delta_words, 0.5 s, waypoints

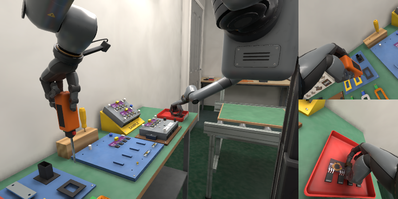R 183 420 1196, -5 100 1, -72 -4 69, 1, tips 16 33 107, 25 56 109, 6 45 64, -13 42 57. L -235 125 468, 3 100 0, 89 -3 -45, 35, tips 14 -21 123, 26 -71 125, 6 -73 124, -14 -43 57. Base. Camera 414, -1 24 97, 100 2 0

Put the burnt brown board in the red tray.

R up 1 tipaway 0 open 4t500497500i500503500m500500500r500499500 L up 1 away 1 tipaway 0 close 15t508449475i498527491m500527487r500500500
